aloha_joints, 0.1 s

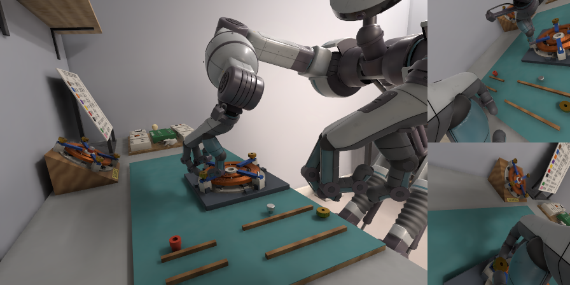R joints 142 9 -119 92 83 -90 133, 767 41 69, -2 -1 -100, 59 -81 0, 13, tips 24 35 133, 26 80 135, 9 56 78. L joints 148 84 -113 118 91 -54 4, 641 391 125, 0 0 -100, -86 51 0, 17, tips 24 -32 133, 26 -84 135, 9 -54 93. Torso joints 364. Base. Camera 922 626 313, -30 -92 -25, -94 33 -9
[2.580, 1.463, -1.979, 2.064, 1.589, -0.939, 0.070, 0.14, 0.024, -0.032, 0.133, 0.026, -0.084, 0.135, 0.009, -0.054, 0.093, 2.487, 0.159, -2.078, 1.613, 1.457, -1.575, 2.324, 0.11, 0.024, 0.035, 0.133, 0.026, 0.080, 0.135, 0.009, 0.056, 0.078, 0.364, 0.000, 0.000, 0.000]

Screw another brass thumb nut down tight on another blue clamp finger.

[2.580, 1.464, -1.979, 2.064, 1.589, -0.940, 0.068, 0.14, 0.025, -0.032, 0.133, 0.026, -0.085, 0.135, 0.009, -0.054, 0.092, 2.487, 0.295, -2.055, 1.777, 1.210, -1.347, 1.967, 0.12, 0.023, 0.035, 0.133, 0.025, 0.081, 0.135, 0.009, 0.055, 0.079, 0.364, 0.000, 0.000, 0.000]
